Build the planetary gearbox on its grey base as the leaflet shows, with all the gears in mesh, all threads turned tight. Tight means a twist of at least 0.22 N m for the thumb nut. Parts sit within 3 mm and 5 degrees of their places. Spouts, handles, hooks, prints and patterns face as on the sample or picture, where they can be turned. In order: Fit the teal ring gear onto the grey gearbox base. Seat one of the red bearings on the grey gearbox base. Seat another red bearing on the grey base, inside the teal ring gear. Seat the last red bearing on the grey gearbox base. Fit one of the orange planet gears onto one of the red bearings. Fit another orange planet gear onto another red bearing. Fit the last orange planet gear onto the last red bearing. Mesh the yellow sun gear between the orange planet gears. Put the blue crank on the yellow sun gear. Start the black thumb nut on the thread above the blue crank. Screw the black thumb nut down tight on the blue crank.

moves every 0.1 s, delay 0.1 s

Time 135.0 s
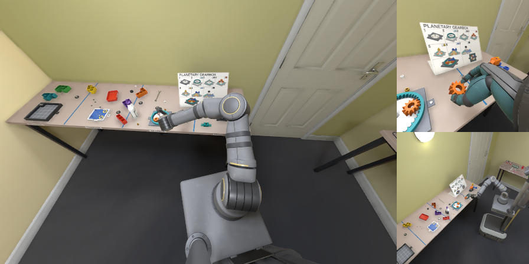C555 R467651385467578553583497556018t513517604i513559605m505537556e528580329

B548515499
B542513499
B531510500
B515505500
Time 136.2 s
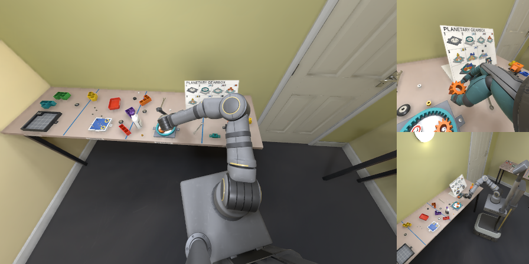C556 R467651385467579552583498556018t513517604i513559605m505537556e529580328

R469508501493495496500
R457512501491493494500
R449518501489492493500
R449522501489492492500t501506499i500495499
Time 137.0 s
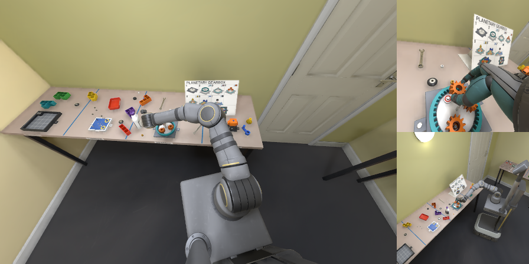C556 R444662385472590533575499566017t514518604i512559605m506537555e509593329

Ri501490498
Rt500509498
Ri502490498
Rt500508499i502492498
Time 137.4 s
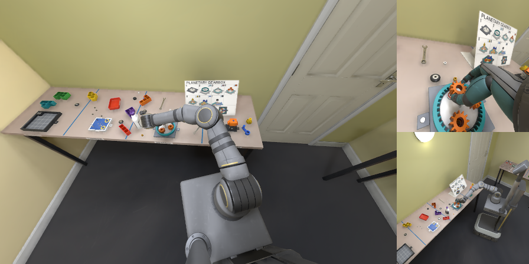C556 R444663385472591532574499567017t514518604i512559605m505538553e509593329

hold
hold
Rt500509498i501492498
R501499500
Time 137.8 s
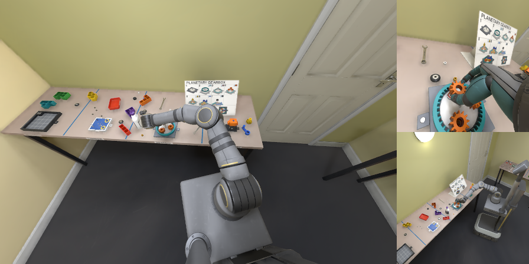C556 R444663385472591532574499567018t514518604i513558605m505538553e509593329

Rt500508499i500493499
hold
hold
hold
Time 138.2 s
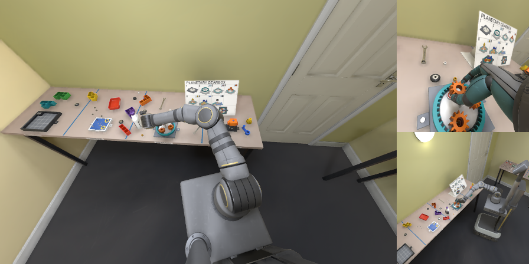C556 R444663385472591532574499567018t513518604i512559605m505538553e509593329

hold
R499500501500503500500t500508498i502491498
R498501502499506499500
R496504504499512498500
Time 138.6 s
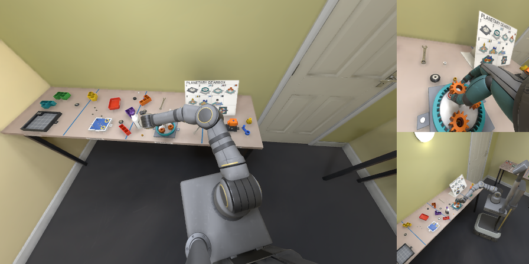C556 R444663385472590532575499566017t513518604i512559605m505538553e509593329

R495505505499515498500
R496506504499515498500
R497506502499512499500
R499507501499508499500
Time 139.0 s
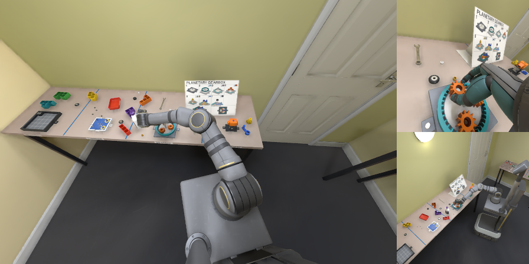C556 R442665386480592535584498554017t513518604i513558605m505538553e500599327

R500508500
R501509500
R501509500t500507499i500493499
R501509500
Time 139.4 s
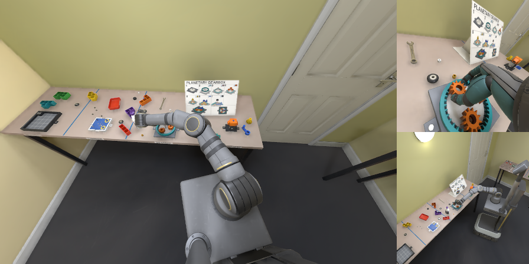C556 R442668386482592535587498549017t513518604i513558605m505538553e497602326

R501509500
R501507500i501493498
Rt500506499i501494498
Rt500507499
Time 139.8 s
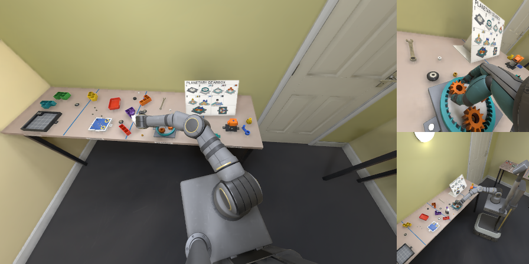C556 R442670386482592535587498549018t514518604i512559605m505538553e497603326

Rt499508499i501492499
Rt499510498i501491498
Ri502490498
Rt500505499i501495499
